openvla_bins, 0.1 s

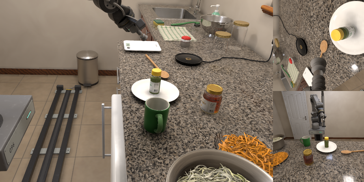R 30 -188 844, 61 45 66, -48 87 -16, 40. Base. Camera 510, 6 -86 -51

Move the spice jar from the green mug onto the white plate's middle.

127 128 127 131 130 125 255 128 128 128
